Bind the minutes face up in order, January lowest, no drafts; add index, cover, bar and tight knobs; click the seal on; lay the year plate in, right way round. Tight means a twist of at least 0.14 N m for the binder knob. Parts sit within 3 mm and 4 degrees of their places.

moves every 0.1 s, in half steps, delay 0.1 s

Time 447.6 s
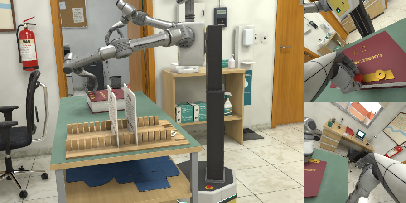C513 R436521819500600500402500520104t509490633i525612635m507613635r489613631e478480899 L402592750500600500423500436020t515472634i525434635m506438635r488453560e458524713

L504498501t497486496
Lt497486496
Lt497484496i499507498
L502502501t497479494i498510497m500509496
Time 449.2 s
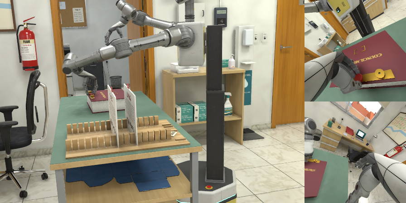C513 R436521819500600500402500520104t509490633i525612635m507613635r489613631e478480899 L401592750500600500423500436018t515471634i526434635m507438635r488453560e458524713

Lt498472491i497514495m499512494
L503492502t498476493i498512496m499510495
Lt499491498i500505499m499504499
Lt500501500i501500500m500499500
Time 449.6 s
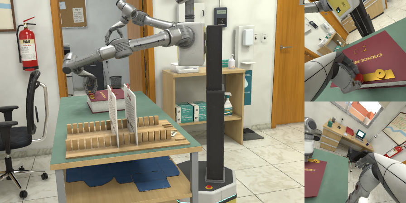C513 R436521819500600500402500520104t509490633i525612635m507613635r489613631e478480899 L401591750500600500423500436016t515469634i525434635m507439635r488453560e458524713

Lt499503500i500499500m500498500
Lt499503500m500497500
Lt500503500i499498500
Lt499504500i500497500m500497500
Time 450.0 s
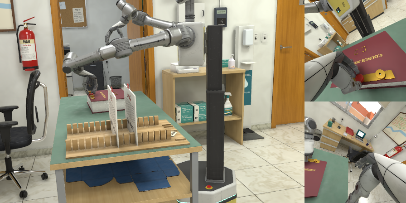C513 R436521819500600500402500520104t509490633i525612635m507613635r489613631e478480899 L401591750500600500423500436021t515472634i526433636m507437635r488453560e458523713

Lt499505500i500492500m500492500r500501503
Lt499506500i500490500m500487500r501503506
Lt499504500i500493500r501503507
Lt500501500r500502507
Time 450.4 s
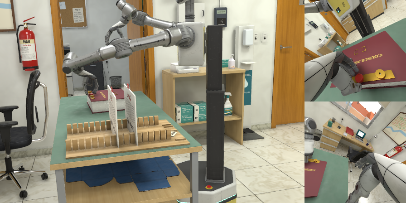C513 R436521819500600500402500520104t509490633i525612635m507613635r489613631e478480899 L401591750500600500423500436036t514478634i525424636m507427635r489455564e458523713

Lt500498500m500498500r500501505
L503494502
L503478502r500500502
L504460501
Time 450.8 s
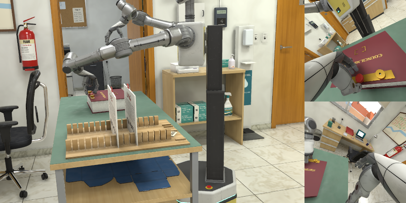C513 R436521819500600500402500520104t509490633i525612635m507613635r489613631e478480899 L401591750500600500423500436038t514477634i525422636m507423635r489457570e458523713

L504454501
L503458502
L503472502
hold
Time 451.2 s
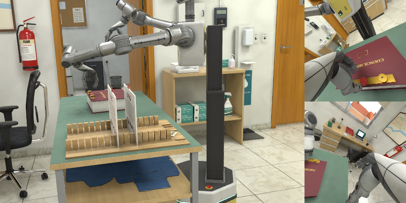C513 R436521819500600500402500520104t509490633i525612635m507613635r489613631e478480899 L401582750500600500423500436038t514476634i525422636m507423635r489457571e458519711

hold
hold
hold
Lt500503501i500496501m500503499
Lt498512502i498485502m499517488
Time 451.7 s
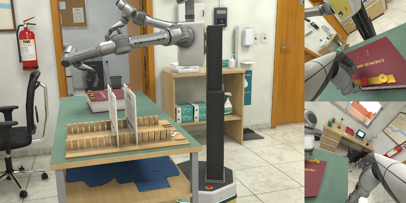C513 R436521819500600500402500520104t509490633i525612635m507613635r489613631e478480899 L401582750500600500423500436038t514476634i525422636m507423635r489457571e458518711

Lt496524501i494474501m499526470
Lt496526499i493475499m500525453
Lt497522497i494481496m501511462
Li496491497m501503482
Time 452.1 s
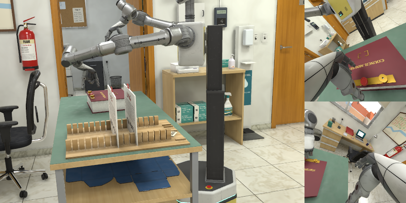C513 R436521819500600500402500520104t509490633i525612635m507613635r489613631e478480899 L401582750500600500423500436063t510502635i519394637m506452595r489457571e458518711

Lm500501493
Lm500501496
L504494501t500498501i499500500m500500496
L511470495500496500500t501494500i500504500
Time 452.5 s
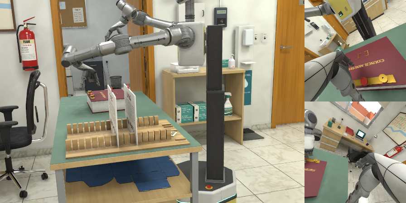C513 R436521819500600500402500520104t509490633i525612635m507613635r489613631e478480899 L401582750500600500423500436072t509510633i516391635m507453581r489457571e458518711

L517444485500492500500t501491500i500507500
L539456457500482500500t501490501i500509500
L561488428500472500500i500509500
L571506410500466500500t501496499i500510497
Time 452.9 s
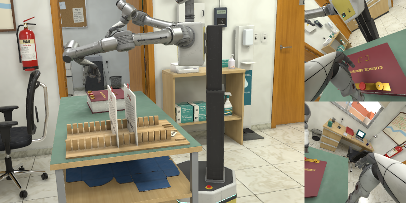C513 R436521819500600500402500520104t509490633i525612635m507613635r489613631e478480899 L407574743499600499430499429057t510499635i516400635m507453581r489457571e463514703

L573510410501464498500t501494499i500511493
L571512413503464499500t502492496i500510490
L571512413501464498500t502490493i500509491
L571510413501464498500t503490490i500504495e590470438
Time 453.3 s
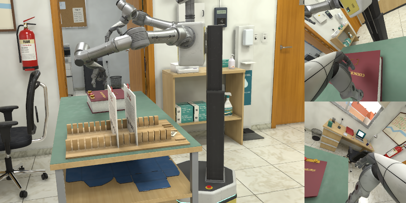C513 R436521819500600500402500520104t509490633i525612635m507613635r489613631e478480899 L422577724499600500451499413041t512491632i516414627m507453581r489457571e483510681

L573510414501464498500t502490491i500505498e588462449
L572510411501466498500t501494498i500502499e586456459
L572508411500466500500t499495503i501508498m500500498r500500498e583456467
L571508413500464500500t499503501i500501500m500501500r501500500
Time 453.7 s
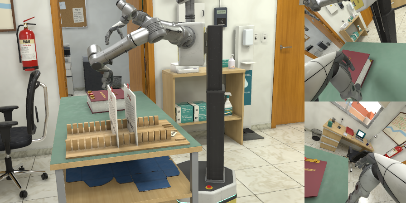C513 R436521819500600500402500520104t509490633i525612635m507613635r489613631e478480899 L437579704500600500475500403028t514480624i517420623m507453580r489457571e503501670

L571506413500464500500t500500497r500500501
L571504413502466501500t501499496m500500501r500500501
L571504413500466500500t501497498
L571504413500466500500t500497500i501505499m500500499
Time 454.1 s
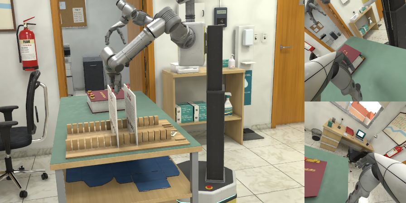C513 R436521819500600500402500520104t509490633i525612635m507613635r489613631e478480899 L452581685500600500502500400027t515480622i517421623m507453580r489457571e521489666

L571504413500466500500t501491498i502511497m500500497r500500497
L571504413500466500500t500499500i500499500m501500500r500500501
L571504413497466501500m500500501r500500501
L573506414497464501500
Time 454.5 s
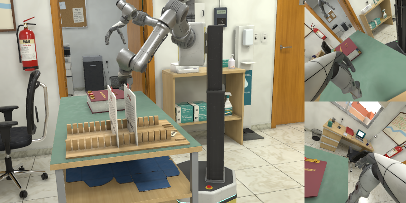C513 R436521819500600500402500520104t509490633i525612635m507613635r489613631e478481899 L467582666500600501528501404020t516475622i518425622m507453579r489457571e530479667

L573508414498464499500
L571508413500466500500
L570510415497466501500
L570510415497466501500
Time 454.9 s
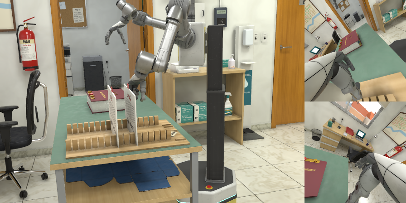C513 R436521819500600500402500520104t509490633i525612635m507613635r489613631e478481899 L482584646500600501552501415024t515477622i517421623m507453580r489456572e534474668

L570512415498466499500
L570514415498464499500
L570516415498464499500
L570516415498466499500
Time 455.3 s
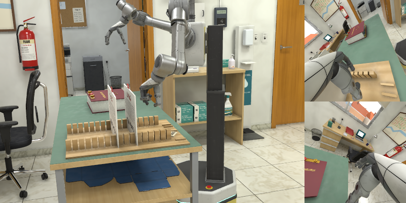C513 R436521819500600500402500520104t509490633i525612635m507613635r489613631e478481899 L497587627500600501573500432024t515477622i517421623m507453580r489456572e534477667

L569518416498466499500
L567518420497466501500
L564518423497468501500
L552528438498474499500
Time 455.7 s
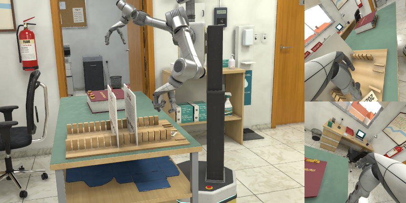C513 R436521819500600500402500520104t509490633i525612635m507613635r489613631e478481899 L512591608500600500588501453024t515477622i517421623m507453580r489456572e531488663

L537540460498482499500
L521540480498490499500
L508532496
L501518503
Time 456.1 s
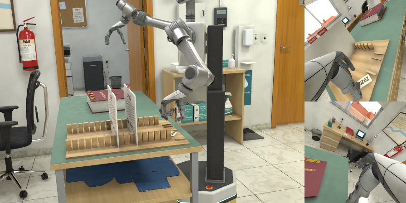C513 R436521819500600500402500520104t509490633i525612635m507613635r489613631e478481899 L519598600500600500593500464024t515477622i517421623m507453580r489456572e531503661

L501504506
hold
hold
hold
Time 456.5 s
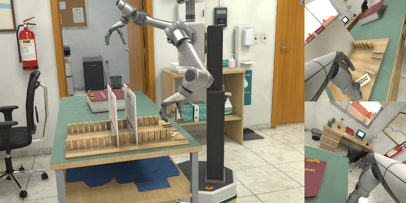C513 R436521819500600500402500520104t509490633i525612635m507613635r489613631e478481899 L519600600500600500593500464024t515477622i517421623m507453580r489456572e531504660

hold
L501498503
L499498502
hold
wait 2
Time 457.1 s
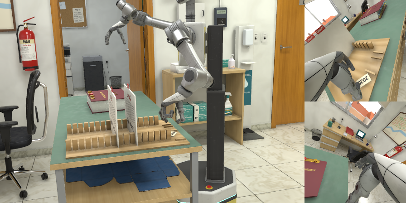C513 R436521819500600500402500520104t509490633i525612635m507613635r489613631e478481899 L518600600500600500593499464024t515477622i517421623m507453580r489456572e531504660

L502532504501498503500
L501562506
L502562504
L502542501
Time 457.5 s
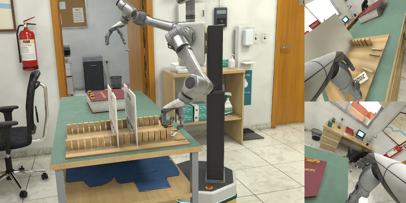C513 R436521819500600500402500520104t509490633i525612635m507613635r489613631e478481899 L518608601499600500593501464024t515477622i517421623m507453580r489456572e531511660

L503524502
L502514504
L502504504
hold
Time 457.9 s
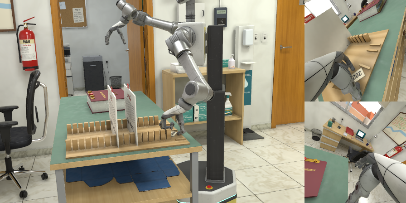C513 R436521819500600500402500520104t509490633i525612635m507613635r489613631e478481899 L518613600499600500593501464024t515478622i517421623m507453580r489456572e532517660

hold
Lt500498500i500501501
Lt501495500i500504501
hold
Lt501495500i501505500
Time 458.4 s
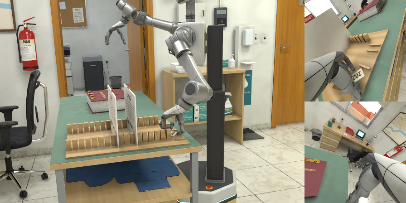C513 R436521819500600500402500520104t509490633i525612635m507613635r489613631e478481899 L518613601499600500593501464022t515476622i517422623m507453580r489456572e532517660

Lt501495500i501505500
Li501505500
Lt501495500i500505500
Lt501495500i500504500
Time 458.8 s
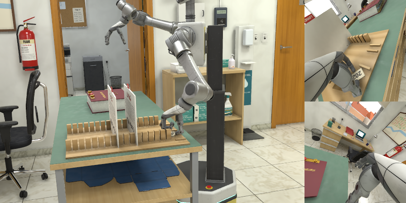C513 R436521819500600500402500520104t509490633i525612635m507613635r489613631e478481899 L518613601499600500593501464014t516470622i518427623m507453580r489456572e532517660

Lt500499500i499500500
Lt500498499i500503499m500500499r500500499
Lt500496498i501505498m500500496r500500497
Lt500496499
Lt500496499m500500496r500500497
Lt500496499m500500497r500500497
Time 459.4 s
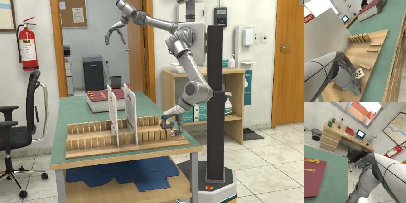C513 R436521819500600500402500520104t509490633i525612635m507613635r489613631e478481899 L518614601499600500593501464011t517468622i518428623m507453577r489456569e532517660

Lt500496499m500500497r500500497
Lt500496499m500500497r500500497
L503496502
L503492502t500496499m500500497r500499497
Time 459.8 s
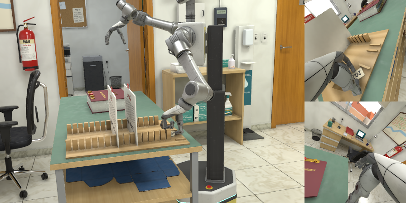C513 R436521819500600500402500520104t509490633i525612635m507613635r489613631e478481899 L518614601499600500593501464011t517468622i518428623m507453573r489456566e532517660

L502486501
L502476501
L502452504t500496499m500499499r500499499
L501430506
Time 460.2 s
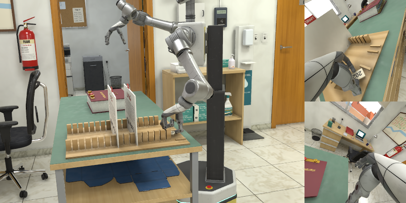C513 R436521819500600500402500520104t509490633i525612635m507613635r489613631e478481899 L518611600499600500593501464011t517468622i518428623m507453570r489455563e532514660

L495412514500506500500
L490408529500514500500
L473432557502526501500
L460462584503536499500
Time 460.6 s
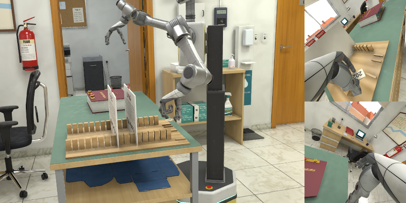C513 R436521819500600500402500520104t509490633i525612635m507613635r489613631e478481899 L517594603499600499592500460012t517468622i518428623m507452570r489455562e531496662

L452478596503542499500
L453482598503544499500
L453482598503544499500
L453482598502544501500
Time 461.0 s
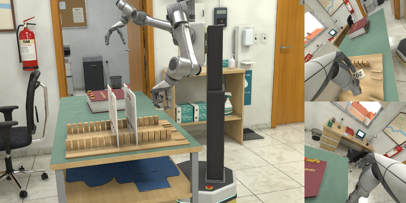C513 R436521819500600500402500520104t509490633i525612635m507613635r489613631e478481899 L507589622500600499576500435012t517468622i518428623m507452570r489455562e533480666

L453482598502544501500
L453484598503544499500
L453486598503544499500
L451490600504544501500
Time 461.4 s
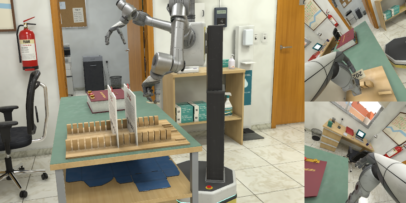C513 R436521819500600500402500520104t509490633i525612635m507613635r489613631e478481899 L496585643500600499551499414012t517468622i518428623m507452570r489455562e535471670

L451492600504544501500
L451492600503544499500
L453494598502544501500
L453496598502544501500
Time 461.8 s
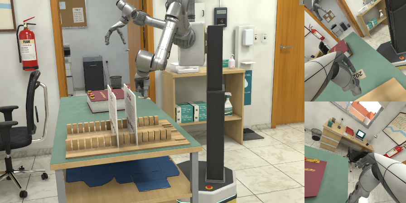C513 R436521819500600500402500520104t509490633i525612635m507613635r489613631e478481899 L485584664500600500521500402012t517468622i518428623m507452570r489455562e534469671

L451496600503544499500
L451496597503544499500
L451498600503544499500
L451496600501542498500
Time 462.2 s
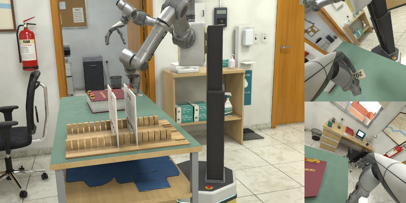C513 R436521819500600500402500520104t509490633i525612635m507613635r489613631e478480899 L474583685500600500488500401012t517468622i518428623m507452570r489455562e530475668

L453494598500542500500
L453494598502542501500
L453494598503544499500e425592500
L453494598501544498500
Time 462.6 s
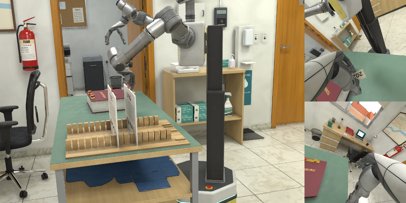C513 R436521819500600500402500520104t509490633i525612635m507613635r489613631e478480899 L463583706500600500457500410011t517468622i518429623m507452570r489455562e520491665

L451492597500542500500
L453492598500542500500t500495499i500504500
L454492599500542500500
L454490599500544500500
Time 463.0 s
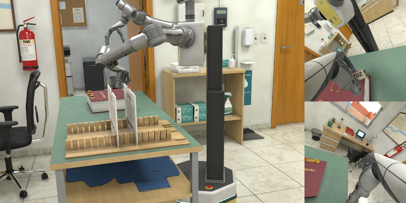C513 R436521819500600500402500520104t509490633i525612635m507613635r489613631e478480899 L452582727500600501430501429011t517468622i518429623m507452570r489455562e501508670

L453490598499544502500t500495498i501506498
L454492597499542502500t500495499
L459500588500538500500
L464508577500532500500
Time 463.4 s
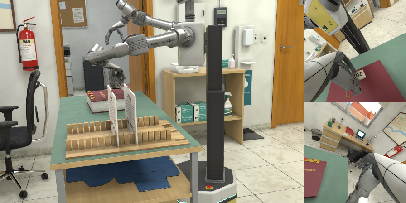C513 R436521819500600500402500520104t509490633i525612635m507613635r489613631e478480899 L441581748501600500411501455011t517467622i518428624m507452570r489455562e479520685

L480520547499520502500t500494498
L495528521499510502500t500494498
L502522504t500494498
L503512499t500494498
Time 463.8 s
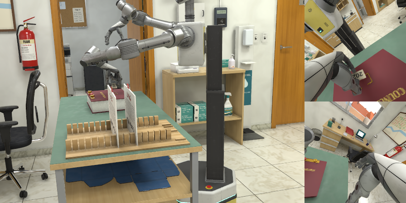C513 R436521819500600500402500520104t509490633i525612635m507613635r489613631e478480899 L436585759501600500404501471011t517468622i518428624m507452570r489455562e469525697

Lt500494498
Lt500494498
Lt500494499
L503498502t500494499
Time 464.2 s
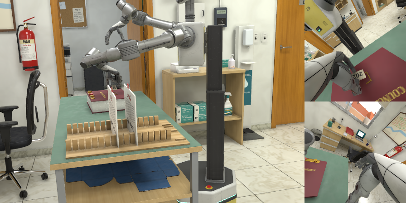C513 R436521819500600500402500520104t509490633i525612635m507613635r489613631e478480899 L436587759501600500404501471011t517467622i518428624m507452570r489455562e469526697

Lt500494499
Lt500495498
Lt500495498
Lt500495498
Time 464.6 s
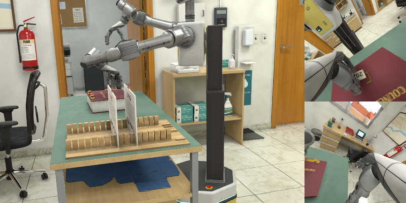C513 R436521819500600500402500520104t509490633i525612635m507613635r489613631e478480899 L436587759501600500404501471011t517467623i518429624m507452570r489455562e469526697

L502506501498498506500t500494498
L499522502496494517500t500494498
L500528500497494519500t499494498
L502526501497498515500t499495498
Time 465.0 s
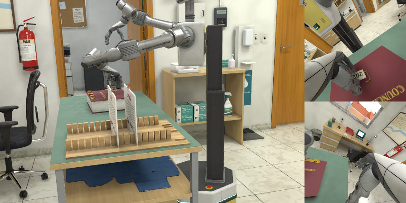C513 R436521819500600500402500520104t509490633i525612635m507613635r489613631e478480899 L435589759495600498405495469011t517467623i518428624m507452570r489455562e470526696

L503520502497500508500t499495498
L503514502t499495498
L503508499t499494499
L504502498t499494499
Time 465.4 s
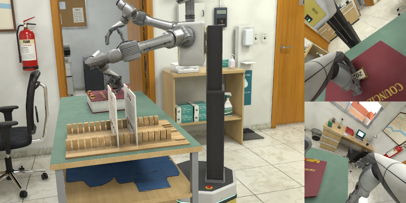C513 R436521819500600500402500520104t509490633i525612635m507613635r489613631e478480899 L435594759488599496406488468011t517468622i518429624m507452570r489455562e471527695

L504500498t499494499
L503502499t499494498
L504504501t499494498
L506502502t499494498
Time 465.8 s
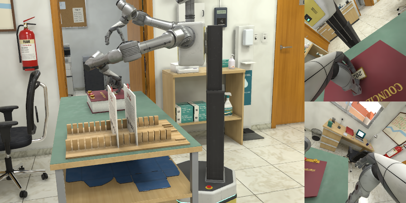C513 R436521819500600500402500520104t509490633i525612635m507613635r489613631e478480899 L435595758488599497406488468011t517468623i518429624m507452570r489455562e471527695

L506498502t499494498
L506498502502500497500t499494498
L503500502503500488500t499494498
L502502501505500482500t499494498
